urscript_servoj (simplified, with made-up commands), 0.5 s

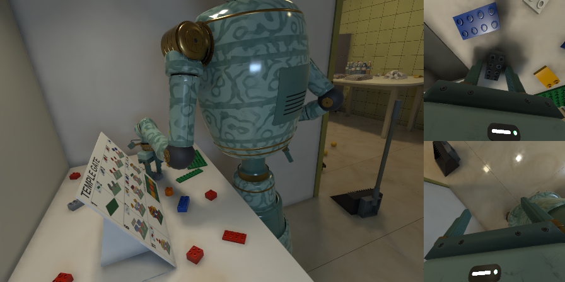R joints -44 9 0 117 134 111 113, 26 -335 732, -34 -30 -89, -62 78 -3, 110. L joints -4 14 -4 109 56 -123 74, 320 284 782, 0 1 -100, 39 -92 -1, 50. Torso joints 396. Base. Camera -483 622 1240, 71 -60 -37, -67 -74 -8
right: servoj([-0.7606, 0.1515, -0.0043, 2.0464, 2.3408, 1.9305, 1.9784])
right: rq_move(0)
left: servoj([-0.0685, 0.2443, -0.0634, 1.9039, 0.9719, -2.1523, 1.2867])
left: rq_move(138)
set_torso([0.396])
set_base([0.000, 0.000, 0.0000])

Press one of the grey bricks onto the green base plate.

left: servoj([-0.0686, 0.2471, -0.0671, 1.8944, 0.9638, -2.1347, 1.2779])
left: rq_move(231)
set_base([0.000, 0.000, 0.0001])
